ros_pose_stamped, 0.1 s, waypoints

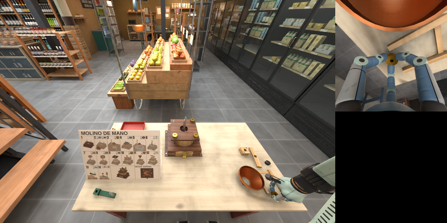R 204 -340 24, 0 0 -100, 50 -87 0, 21, tips 0 -18 145, 17 10 146, -16 9 145. Base. Head 0 41. Camera 60 210 717, 75 0 -66, 0 -100 0
pose: {position: {x: 0.2041, y: -0.3402, z: 0.0242}, orientation: {x: 0.966, y: 0.259, z: 0.000, w: 0.002}}
gripper: {position: 0.0214}
thumb: {thumb_x: 0.0000, thumb_y: -0.0180, thumb_z: 0.1453}
index: {index_x: 0.0173, index_y: 0.0103, index_z: 0.1459}
middle: {middle_x: -0.0157, middle_y: 0.0087, middle_z: 0.1454}
base: {forward: 0.0000, left: 0.0000, turn_left: 0.000}
head: {pan: -0.001, tilt: 0.722}

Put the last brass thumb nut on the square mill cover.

pose: {position: {x: 0.2088, y: -0.3343, z: 0.0787}, orientation: {x: 0.966, y: 0.259, z: 0.001, w: 0.002}}
gripper: {position: 0.0068}
thumb: {thumb_x: 0.0000, thumb_y: 0.0054, thumb_z: 0.1319}
index: {index_x: -0.0141, index_y: -0.0086, index_z: 0.1224}
middle: {middle_x: 0.0142, middle_y: -0.0073, middle_z: 0.1239}
base: {forward: 0.0003, left: 0.0004, turn_left: 0.000}
head: {pan: -0.010, tilt: 0.725}
